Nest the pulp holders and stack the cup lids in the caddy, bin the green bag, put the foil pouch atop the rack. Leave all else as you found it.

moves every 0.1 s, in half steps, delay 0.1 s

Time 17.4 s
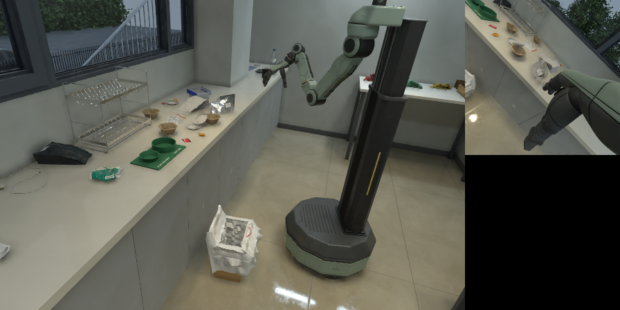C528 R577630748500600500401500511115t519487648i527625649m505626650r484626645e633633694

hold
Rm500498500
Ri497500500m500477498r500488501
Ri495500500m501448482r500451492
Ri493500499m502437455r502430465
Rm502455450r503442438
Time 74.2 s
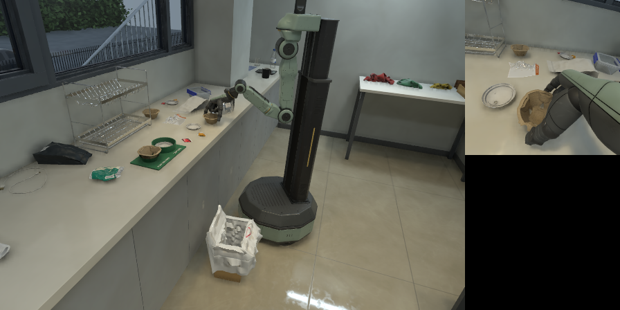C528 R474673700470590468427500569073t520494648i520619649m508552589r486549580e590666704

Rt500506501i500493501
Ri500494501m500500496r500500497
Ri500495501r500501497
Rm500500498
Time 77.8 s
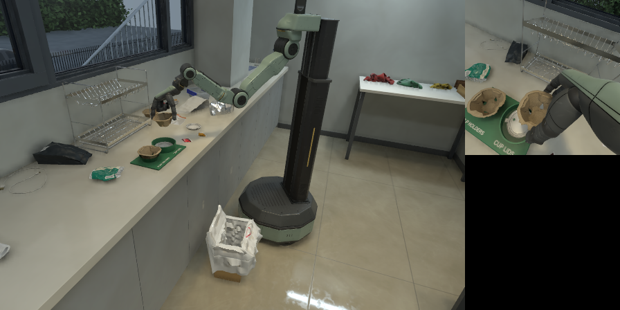C528 R415644614500594465403509524068t520496649i520616650m508552583r486550573e511631667

R487510441498500505500
R482514417497500507500
R479516405495500506500
R479514401494500508500
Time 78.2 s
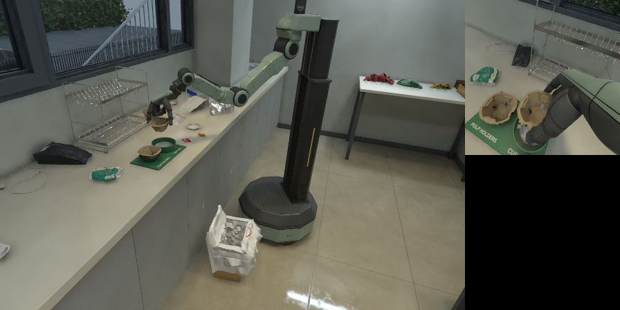C528 R411646600497593463403506524068t520496649i520616650m508552583r486550573e511627661

R478514402494500508500
R480514412494500508500
R483512422494502508500
R486518434495502506500
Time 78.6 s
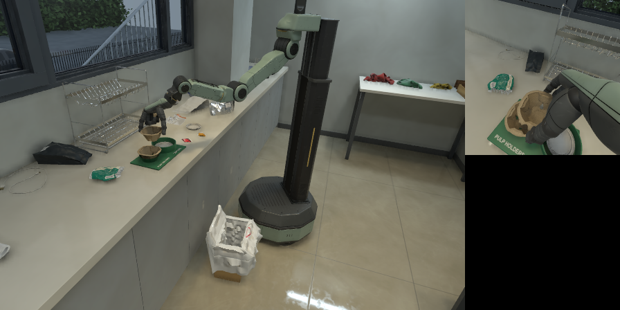C528 R407650579493591460403502523068t520496649i520616650m508552583r486550573e509617651

R490530458498500505500
R496542479498500504500
R499546493
R498542499
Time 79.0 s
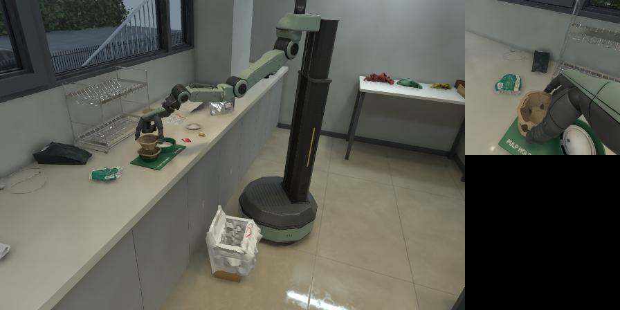C528 R405657571490590458403500523068t520496649i520616650m508552583r486550573e508609646

R499538502
R499532502
R500526500
R500516500
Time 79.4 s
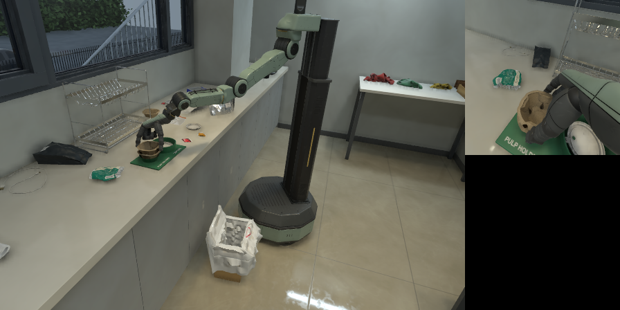C528 R405665571490590458403500524068t520496649i520616650m508552583r486550573e508609646

R500508500
R502506501
hold
R500500500
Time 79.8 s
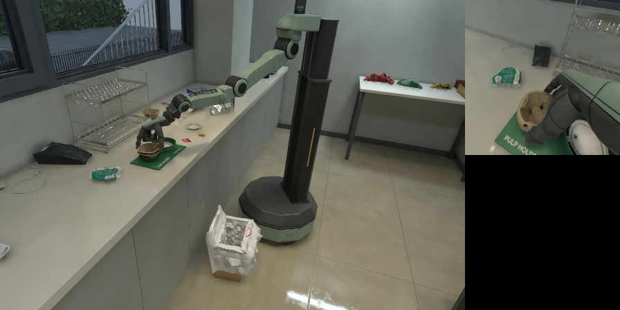C528 R405667571490590458403500524068t520496649i520616650m508552583r486550573e508608645

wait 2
Rt500502500i500498500
Rt500501500i500499500
Rt500499500i500501500
hold
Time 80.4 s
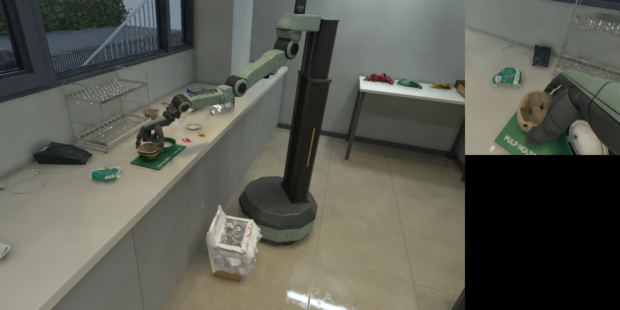C528 R405667571490590458403500524069t520496648i520616650m508552583r486550573e508608645

Rt500499500i500501500
Rt500499500i500501500
Rt500496500i500504500
Rt500492498i500507498m500500503r500499503
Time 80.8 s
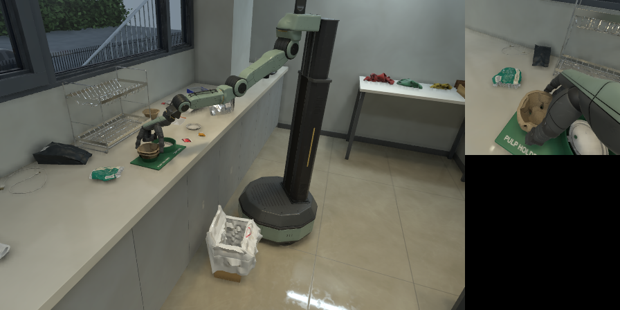C528 R405667571490590458403500524073t520493648i520619650m508552583r486550573e508608645

Rt500494499m500500504r500499504
Rm500500505r500499505
Ri500501500
Rt500501500r500500502
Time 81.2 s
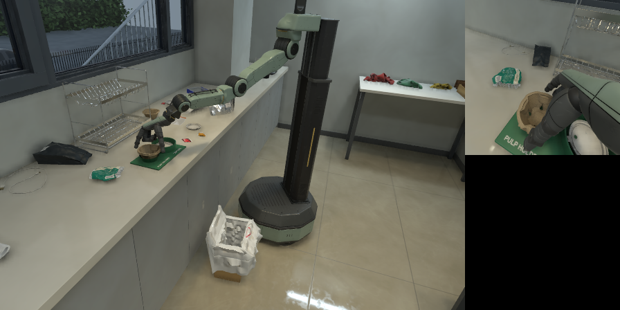C528 R405667571490590458403500524083t519486647i519625648m508552588r486548578e508608645

Rm500500501
Rr500500501
hold
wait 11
R501468503
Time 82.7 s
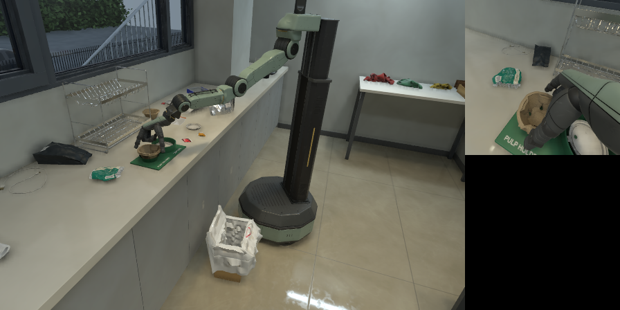C528 R405667571490590458403500524082t519487647i519625648m508552589r486548580e508608645

R501440507
R504446526
R508468545
R511478553
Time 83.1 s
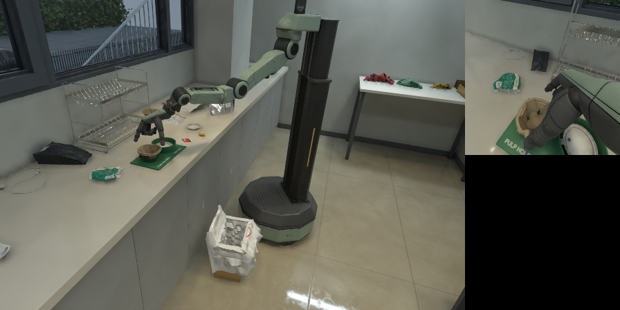C528 R405658573489590458403500524082t519487647i519625648m508552589r486548580e509613647

R511482564
R515486579
R518490591
R517490598
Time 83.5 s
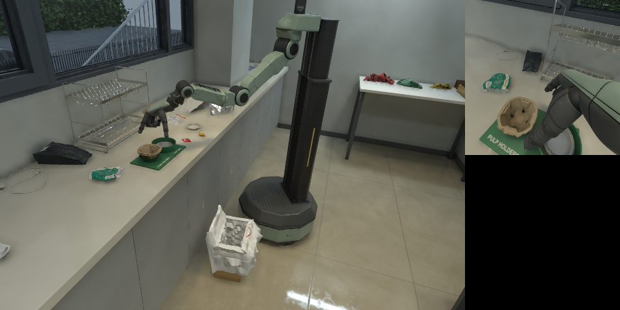C528 R408653588489590458403500524082t519487647i519625648m508552589r486548580e513626656

R518490602
R517490604
R516490606
R516492606
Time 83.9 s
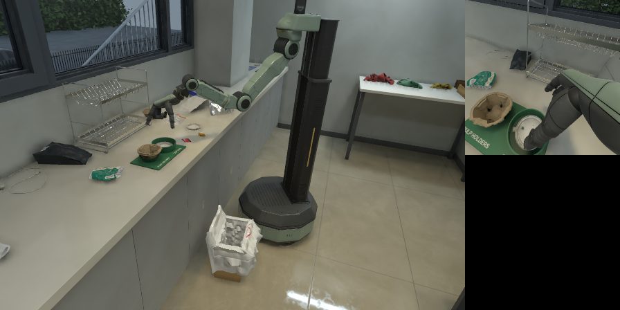C528 R412651610489590458403499524082t519487647i519625648m508552589r486548580e517637669

R513494607
R509494607
R506494608
R503498606
